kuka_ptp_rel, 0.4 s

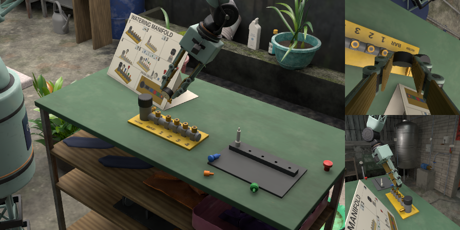R joints 0 50 103 12 56 124, 651 57 172, -48 17 -86, -60 65 46, 40. Torso joints 255. Base. Camera 217 -1399 976, 25 82 -52, 96 -29 1

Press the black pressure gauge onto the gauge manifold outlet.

PTP_REL {A1 -4.22, A2 6.35, A3 -7.56, A4 -4.77, A5 12.92, A6 9.15}
GRIP(30.5)
